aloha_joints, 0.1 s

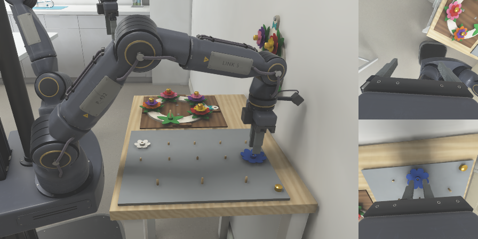R joints 3 37 -9 63 -14 77 11, 566 -344 49, 0 0 -100, -31 -95 0, 23. L joints -17 -11 -2 91 -20 104 10, 299 278 252, 0 0 -100, 0 -100 0, 110. Torso joints 401. Base. Camera 127 -875 473, 33 82 -47, 93 -37 1
[-0.291, -0.186, -0.034, 1.581, -0.356, 1.823, 0.181, 1.00, 0.053, 0.644, -0.165, 1.098, -0.250, 1.347, 0.185, 0.21, 0.401, 0.000, 0.000, 0.000]

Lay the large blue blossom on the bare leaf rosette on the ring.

[-0.291, -0.186, -0.034, 1.581, -0.356, 1.823, 0.181, 1.00, 0.055, 0.646, -0.165, 1.104, -0.250, 1.338, 0.185, 0.21, 0.401, 0.000, 0.000, 0.000]
